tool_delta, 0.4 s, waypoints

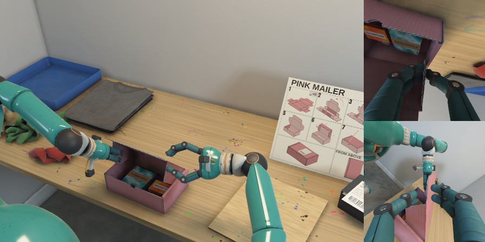R -59 745 871, -95 14 29, 11 -70 70, 27, tips 0 -23 145, 12 21 147, -12 21 147. L -256 831 1005, 35 73 59, -91 13 38, 0, tips 0 7 145, 12 -6 146, -12 -7 146. Base. Camera 954, -2 57 82, 100 4 0

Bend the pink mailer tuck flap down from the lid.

R503508535489512506501t500499500i500500500m500500500 L500500501500500500500t500473483i500521488m500521488 B500500500
